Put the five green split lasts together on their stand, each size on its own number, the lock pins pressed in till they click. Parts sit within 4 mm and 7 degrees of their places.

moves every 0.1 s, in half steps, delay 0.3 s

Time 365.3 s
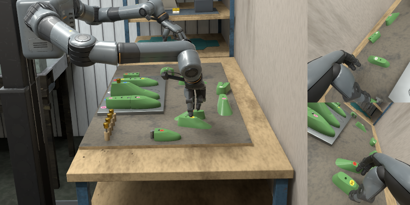C519 R530644633501600500532499595054t517512624i527582625m506582624r487540567e439582615 L522620795501600499409501541074t517499623i528408625m506408625r487460566e420585846

R498520502
R498530502
R500536500t500503500i500497500m500497500
R500536502500498500500t500505500i500495500m500495500
R498530500t500505500m500495500
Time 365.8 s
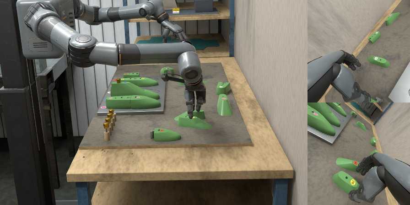C519 R530646633500600500532499595054t517512624i527582625m506582624r487540567e439583616 L523620795501600499409501541074t517499623i528408625m506408625r487460566e420585846

R498522500t500504500i500495500m500495500
R500512500t500504500i499495500m500495500
R500504500t500504500i499494500m500495500
Rt500504500i499494500m500495500
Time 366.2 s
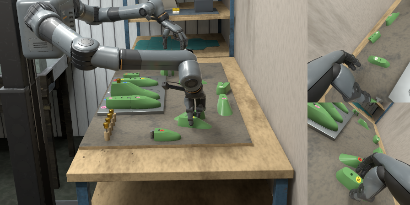C519 R530653633500600501531499595046t517516624i526578625m506578624r487540567e440586618 L523620795500600499409501541074t517499623i528408625m506408625r487460566e420585846

Rt500504500i499494500m500495500
Rt500499500i500497500m500501500
Rt501507499i500497499m500498499r500500499
Rt501515497i500494498m500494498r500500497
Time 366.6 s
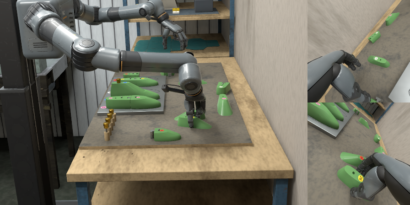C519 R530655633500600500531499595036t517519624i526571625m506572625r487540567e441587619 L523620795501600499409501541074t517499623i528408625m506408625r487460566e420585846

Rt502520495i499492497m500491497
R500500500i499491498r500500497
Rt502519496i499490498m500491497r500500497
Rr500500497
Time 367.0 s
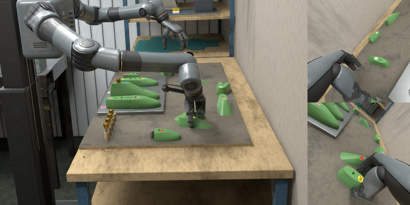C519 R530655633500600500531499595034t517520624i526570625m506571624r487540565e441587619 L523620795500600499409501541074t517499623i528408625m506408625r487460566e420585846

Rr500500497
R500494500
R500484502r500501497
R496458510
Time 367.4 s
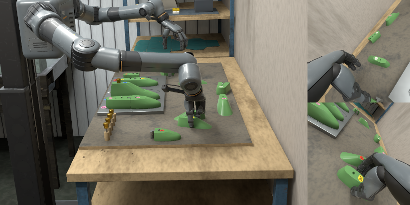C519 R530655633500600500531499595032t517521623i526569625m506571624r487540561e441587619 L523620795501600499409501541074t517499623i528408625m506408625r487460566e420585846

R489434521e479468468
R477420543500498500500r500501499e469464463
R467416568500496500500
R456436590500494500500
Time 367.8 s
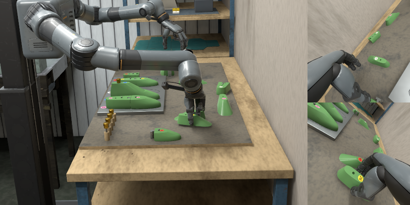C519 R530649634500600500531499595032t517521623i526570625m506571624r487541558e438583615 L523620795500600499409501541074t517499623i528408625m506408625r487460566e420585846

R450458604500492500500
R446482611500492500500
R446494613502494500500e489496492
R444500613502494500500
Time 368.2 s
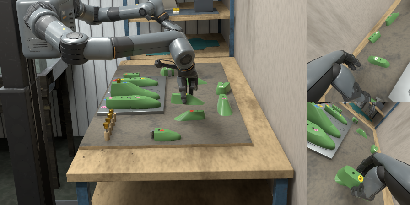C519 R522634650501600500528500596032t517521623i526569625m506571624r487542557e431578609 L523620795500600499409501541074t517499623i528408625m506408625r487460566e420585846

R444498613502492500500
R444498613500492502500
R446500613500492502500
R446500611502494500500
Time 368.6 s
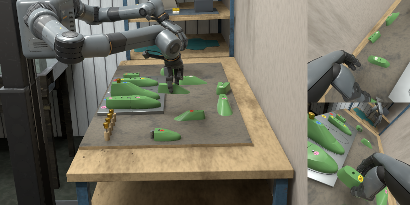C519 R512633671501600500524500597032t517521623i526570625m506571624r487542557e430578608 L523620795500600499409501541074t517499623i528408625m506408625r487460566e420585846

R446500611502494500500
R444498613500492500500e536518532
R446498613500492500500
R446498613500494500500
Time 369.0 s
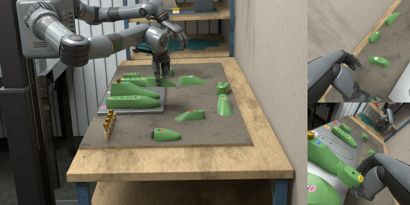C519 R499633698500600500518500598032t517521623i526570625m506571624r487542557e435583613 L523620795500600499409501541074t517499623i528408625m506408625r487460566e420585846

R444500611502494500500
R444500611502492498500
R444500611500492498500
R447502609500494500500
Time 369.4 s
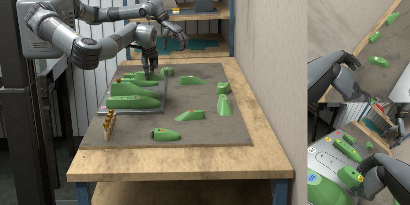C519 R487633723500600499513501599032t517521623i526570625m506571624r487542557e444588623 L523620795500600499409501541074t517499623i528408625m506408625r487460566e420585846

R450508602502494500500
R459518583
R470528560500496500500
R482526536
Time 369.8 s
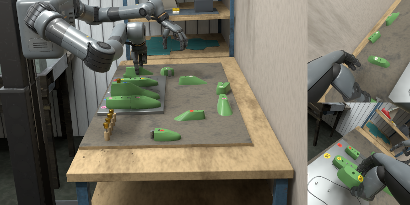C519 R477634744500600499508501600032t517521623i526570625m506571624r487542557e451593635 L523620795500600499409501541074t517499623i528408625m506408625r487460566e420585846

R492516515
R497506504 L500500498
hold
R500500500
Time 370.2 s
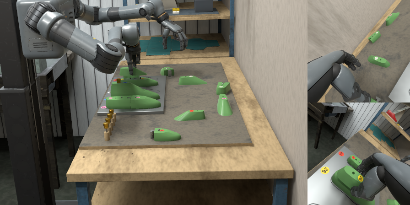C519 R470639758500600499505501600032t517521623i526570625m506571624r487542557e454597647 L523620795500600499409501541074t517499623i528408625m506408625r487460566e420585846

hold
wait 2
R500502500
R498506500502500500500
R498510500502498502500
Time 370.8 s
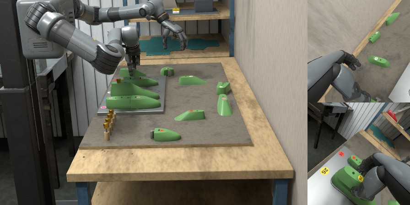C519 R470640758500600499505501600032t517521623i526570625m506571624r487542557e454598647 L523620795500600499409501541074t517499623i528408625m506408625r487460566e420585846

R500510498502498502500
R500508498
R500506498
R500504502
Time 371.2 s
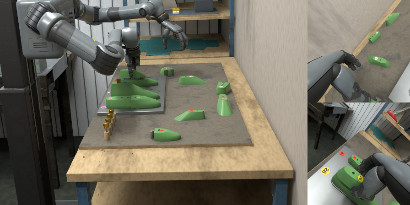C519 R470641759499600500504500600032t517521623i526570625m506571624r487542557e453598647 L523620795500600499409501541074t517499623i528408625m506408625r487460566e420585846

R500502502
R498502502
R498502500
R498504498
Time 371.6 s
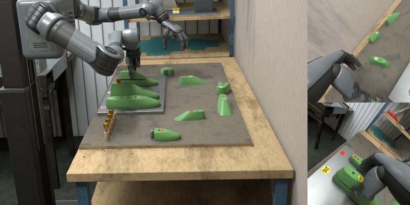C519 R470642759499600501504499600032t517521623i526570625m506571624r487542557e453599647 L523620795500600499409501541074t517499623i528408625m506408625r487460566e420585846

R500504498
R502504500
R502504500
R500504500
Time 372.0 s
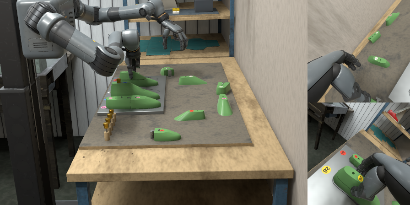C519 R470643758499600501504499600032t516521623i526569625m506571624r487542557e452599647 L523620795500600499409501541074t517499623i528408625m506408625r487460566e420585846

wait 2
Rt500509498i500495499m500495499
R500500498t501500500i500499500m500499500
Rt500499500i500501500m500501500
R500498500t500499500i500502500m500502500
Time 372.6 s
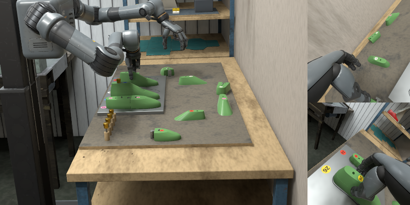C519 R470644759499600501504499600032t517521623i526570625m506571624r487542557e452600647 L523620795501600499409501541074t517499623i528408625m506408625r487460566e420585846

R498492500t500499500i500502500m500502500
R498482498t500501500i500501500m500501500
R498458488t500495500i501507500m500505500r500499501
R494434471t500490500i501512500m500511500r500499505
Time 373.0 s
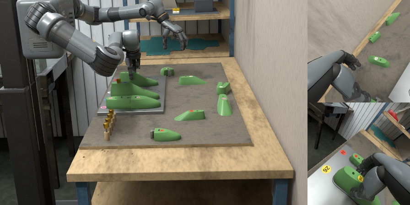C519 R470644759499600501504499600036t517519623i526571625m506573624r487542557e452600647 L523620795500600499409501541074t517499623i528408625m506408625r487460566e420585846

R487422441t500488500i501513500m500512500r500498506
R483424412r500499506
R481444388500502500500m500504500r500500505
R482470378r500500503
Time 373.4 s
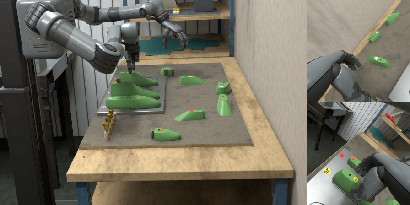C519 R469633754499600501504499600051t516513624i527581625m506581625r487541560e453596644 L523620795500600499409501541074t517499623i528408625m506408625r487460566e420585846

R488488397r500500502
R494498422
R498502437
R497500441e440526468
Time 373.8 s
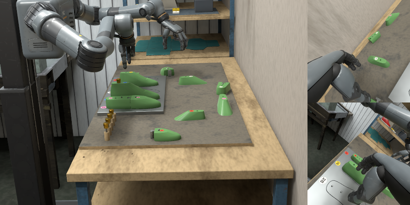C519 R465623731500600501506499600063t516507624i527586625m506586624r487540566e444589624 L523620795501600499409501541074t517499623i528408625m506408625r487460566e420585846

R497498443e420610506
R501500443e408660546
R503502442498502500500e410654573 L498498500
R505502444e422622583
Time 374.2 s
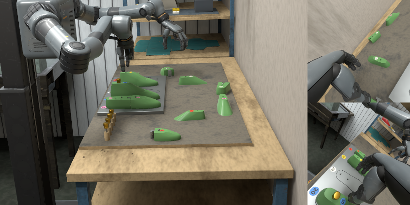C519 R464622717500600501505499600063t516506623i527586625m506586625r487540567e432587612 L523620795500600499409501541074t517499623i528408625m506408625r487460566e420585846

R504502434498502500500e430596586 L502500500
R508502408e440546537
R512504384498502502500e449496476 L500500498
R520502372e459462437
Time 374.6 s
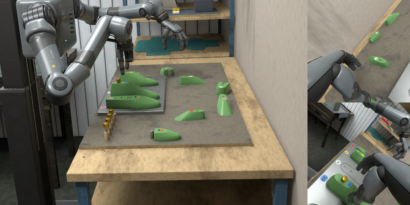C519 R465622705500600502506498600063t516506623i527586625m506587625r487540567e413617625 L523620795501600499409501541074t517499623i528408625m506408625r487460566e420585846

R524502370498502500500e466454434
R529500377e473450439
R534500382e485454453 L499500504
R540500385e493446454
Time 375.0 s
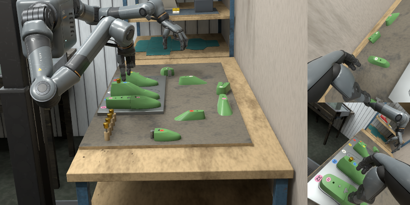C519 R468623677500600501507499600063t516506624i527586625m506587625r487540567e399617620 L523620795501600499409501541074t517499623i528408625m506408625r487460566e421585846

R545502381500502500500e504450460
R551502380e517458470
R555508383e525454471
R560524386498502500500e536458479
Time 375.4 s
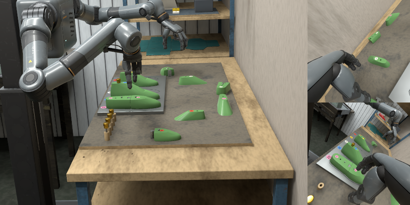C519 R475623655500600501507499600063t516506623i527586625m506587625r487540567e397609613 L523620795501600499409501541074t517499623i528408625m506408625r487460566e420585846

R564542388
R567560393
R566572401
R557572420
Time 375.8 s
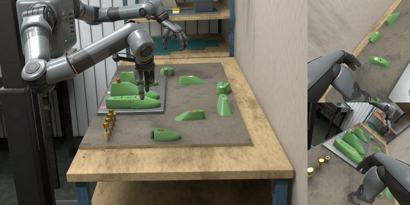C519 R489627627500600502509498600063t516506624i527586625m506587625r487540567e405599607 L523620795501600499409501541074t517499623i528408625m506408625r487460566e420585846

R543562444
R525540469
R510520487
R502508498
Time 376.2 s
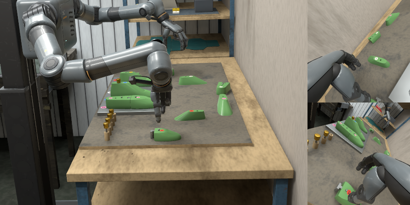C519 R500640610500600502509498600063t516506623i527586625m506587625r487540567e416598609 L523620795501600499409501541074t517499623i528408625m506408625r487460566e420585846

R500502502498502500500
hold
hold
R502510500
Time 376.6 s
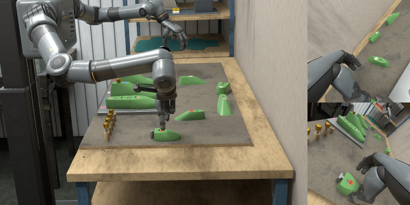C519 R502644607500600501509499600063t516506624i527586625m506587625r487540567e421597611 L523620795501600499409501541074t517499623i528408625m506408625r487460566e420585846

R502522500
R500532500500500498500
R500536500t500503500i500498500m500497500
R500536500t500505500i500496500m500495500
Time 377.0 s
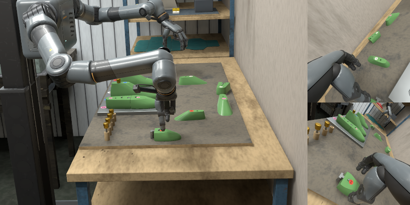C519 R502645607500600501510499600063t516506624i527586625m506587625r487540567e421597611 L523620795501600499409501541074t517499623i528408625m506408625r487460566e420585846

R500530500t500505500m500495500
R500520500t500505500i500496500m500495500
R500512500t500504500i500496500m500495500
Rt500504500i500495500m500495500
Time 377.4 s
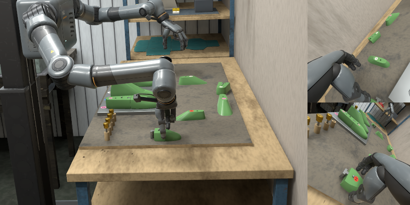C519 R503653607501600501510499600057t516510624i527584625m506583625r487540567e422599613 L523620795501600499409501541074t517499623i528408625m506408625r487460566e420585846

Rt500504500i500495500m500495500
Rt500504500i500499500m500495500
Rt500499500m500495500
Rt501504500i500497500m500499500
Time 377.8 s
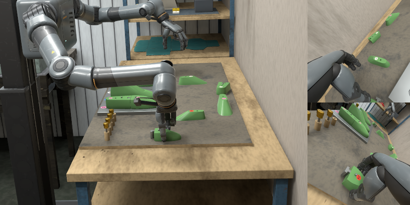C519 R503655607501600501510499600047t516514624i526579625m506577625r487540567e422600614 L523620795500600499409501541074t517499623i528408625m506408625r487460566e420585846

Rt501512498i499493499m500496498r500500498
Rt501520497i499491499m500493498r500500497
Ri499491499m500492498
Rt502520497i499489498m500491498r500500497
Rr500500497
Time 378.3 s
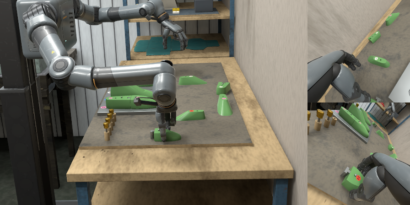C519 R503655607501600501510499600044t517515623i526577625m506575624r487540566e422600614 L523620795500600499409501541074t517499623i528408625m506408625r487460566e420585846

R500500502r500500497
R499494506r500500497
R498484516
R496458538r500501497
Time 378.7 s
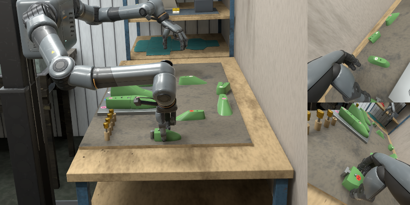C519 R503655607501600501510499600043t516516624i526577625m506574625r487540562e422600614 L523620795501600499409501541074t517499623i528408625m506408625r487460566e420585846

R492434564
R490416590
R489416610r500501499
R487432621
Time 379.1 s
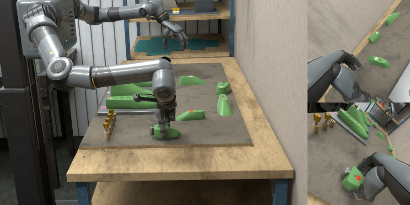C519 R502649613501600501510499599043t516516624i526577625m506574625r487541558e418601612 L523620795500600499409501541074t517499623i528408625m506408625r487460566e420585846

R487454623
R489476626502498500500
R489492626
R487498625
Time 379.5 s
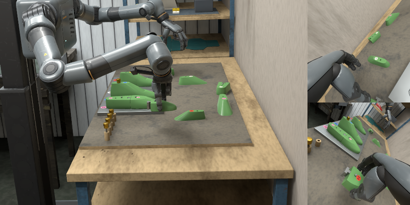C519 R500634636501600500510500600043t516516624i526577625m506574625r487542557e414603612 L523620795500600499409501541074t517499623i528408625m506408625r487460566e420585846

R487498623
R489498624
R489500626
R487500623500498500500
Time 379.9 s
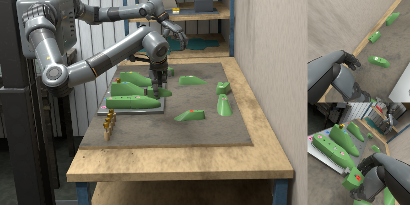C519 R498632660501600500509500600043t516516624i526577625m506574625r487542557e416607616 L523620795500600499409501541074t517499623i528408625m506408625r487460566e420585846

R487498621
R487498623
R487498625
R487498625
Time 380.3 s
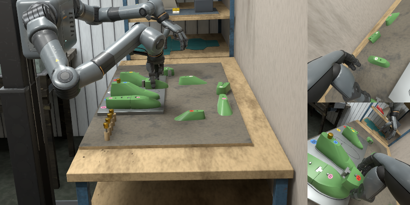C519 R495632690501600500508500600043t516516624i526577625m506574625r487542557e424612625 L523620795500600499409501541074t517499623i528408625m506408625r487460566e420585846

R487500625
R487500621502500500500
R487500621502498500500
R489498624e538504583
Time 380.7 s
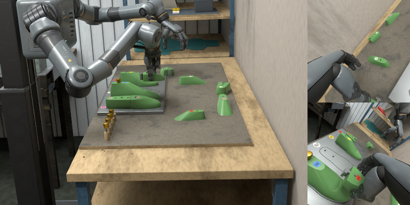C519 R492632717501600500508500600043t516516624i526577625m506574625r487542557e434614637 L523620795500600499409501541074t517499623i528408625m506408625r487460566e420585846

R489498624
R487500623
R487502623e544468568
R488512620e559442552
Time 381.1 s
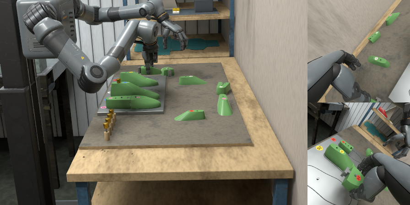C519 R490632740500600500507500600043t516516624i526577625m506574625r487542557e440615650 L523620795500600499409501541074t517499623i528408625m506408625r487460566e420585846

R489524610e551440550
R492538588502500500500e522470554
R496542566
R498534536 L498500498
